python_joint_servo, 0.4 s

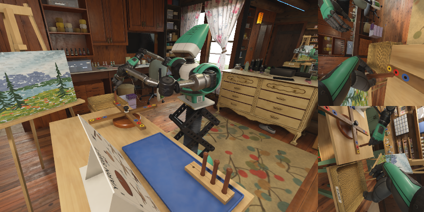R joints 87 103 -55 124 97 -63 -31, 439 -391 279, 37 -34 -87, 69 72 1, 53, tips 15 13 124, 21 80 126, 4 81 125, -12 81 122, -27 83 109. L joints 92 5 -70 64 89 -59 -66, 601 -160 198, 53 -17 -83, 31 95 1, 4, tips 15 -34 124, 16 -61 125, 7 -45 62, -10 -43 56, -22 -42 51. Torso joints 232. Base. Camera 707 1015 536, -34 -86 -39, -93 37 1
right.servo_j([1.522, 1.792, -0.954, 2.163, 1.688, -1.106, -0.539])
right.gripper.move(0.053)
right.move_thumb(0.015, 0.013, 0.124)
right.move_index(0.021, 0.080, 0.126)
right.move_middle(0.004, 0.081, 0.125)
right.move_ring(-0.012, 0.081, 0.122)
right.move_little(-0.027, 0.083, 0.109)
left.servo_j([1.601, 0.084, -1.218, 1.120, 1.548, -1.022, -1.146])
left.gripper.move(0.004)
left.move_thumb(0.015, -0.034, 0.124)
left.move_index(0.016, -0.061, 0.125)
left.move_middle(0.007, -0.045, 0.062)
left.move_ring(-0.010, -0.043, 0.056)
left.move_little(-0.022, -0.042, 0.051)
torso.move(0.232)
base.move(0.000, 0.000, 0.000)

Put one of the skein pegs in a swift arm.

right.move_thumb(0.015, 0.012, 0.124)
right.move_little(-0.027, 0.082, 0.109)
left.servo_j([1.589, 0.066, -1.206, 1.082, 1.574, -1.035, -1.159])
left.gripper.move(0.000)
left.move_thumb(0.016, -0.040, 0.122)
left.move_index(0.016, -0.054, 0.123)
left.move_ring(-0.010, -0.042, 0.056)
left.move_little(-0.021, -0.041, 0.051)
